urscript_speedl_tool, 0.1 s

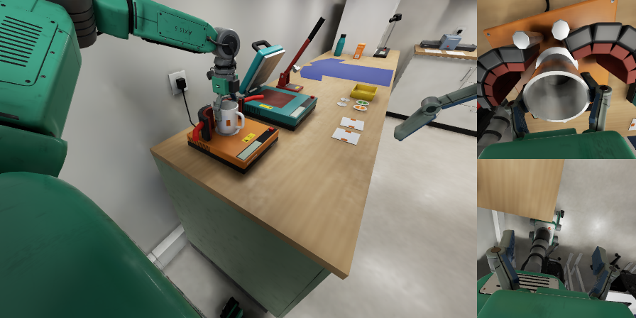R 271 133 157, 0 100 0, 80 0 -60, 116. L -43 296 585, 0 100 0, 59 0 80, 82. Camera 419, 0 66 75, 100 0 0

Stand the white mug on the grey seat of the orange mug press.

speedl(in_tool([0.000, 0.000, 0.000, 0.00, 0.00, 0.00]), a=5) # right
rq_move(0) # right
speedl(in_tool([-0.009, -0.005, -0.003, 0.00, 0.00, 0.00]), a=5) # left
rq_move(36) # left
